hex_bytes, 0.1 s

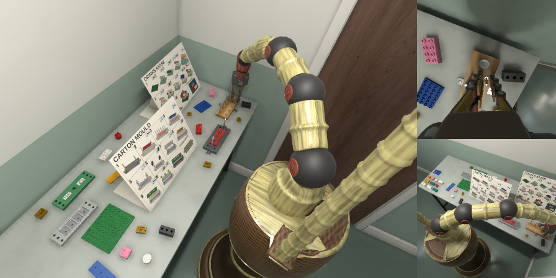R 269 944 1163, 0 100 0, 100 0 -7, 16. Base. Camera 993, 8 75 65, 99 -11 0

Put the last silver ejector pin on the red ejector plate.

80A7FD8057FF7F9800FFF800800800
